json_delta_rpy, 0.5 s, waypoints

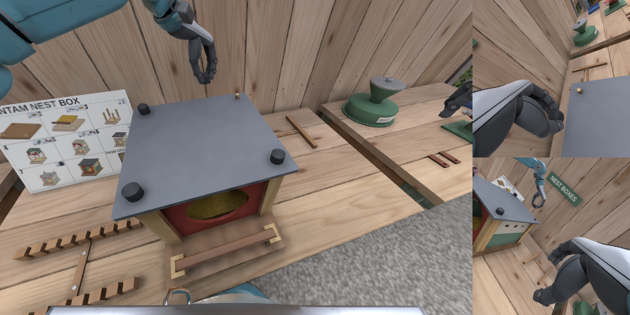R 356 -396 369, 21 15 -97, 79 55 26, 65, tips 15 7 124, 23 87 125, 6 87 125. L 610 88 349, -1 -1 -100, -87 49 0, 21, tips 16 -29 124, 24 -64 125, 7 -65 125. Base. Head 0 48. Camera 140 0 531, 67 0 -74, 0 -100 0

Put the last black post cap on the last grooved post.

{"right": {"position": {"x": 0.2, "y": 0.0, "z": 0.3}, "rotation": {"roll": 0.1, "pitch": 0.0, "yaw": 0.0}, "thumb": {"thumb_x": -0.1, "thumb_y": -0.5, "thumb_z": 0.0}, "index": {"index_x": 0.0, "index_y": 0.2, "index_z": 0.0}, "middle": {"middle_x": 0.0, "middle_y": -0.2, "middle_z": 0.0}}, "left": {"position": {"x": 3.8, "y": -89.1, "z": -20.1}, "rotation": {"roll": -0.5, "pitch": -0.1, "yaw": 0.0}, "grip": 0.06, "thumb": {"thumb_x": 0.0, "thumb_y": -10.0, "thumb_z": -3.0}, "index": {"index_x": -0.8, "index_y": 3.6, "index_z": -1.0}, "middle": {"middle_x": -0.2, "middle_y": 5.0, "middle_z": -1.2}}, "base": {"forward": 0.1, "left": 0.0, "turn_left": 0.0}}
